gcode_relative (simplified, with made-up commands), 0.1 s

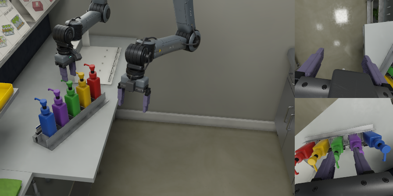R 392 -50 317, 0 0 -100, 95 30 0, 44. L 343 352 359, 16 7 -99, 42 -91 0, 94. Base. Camera 1007 1179 1183, -53 -60 -60, -75 66 1

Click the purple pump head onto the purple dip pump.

M2
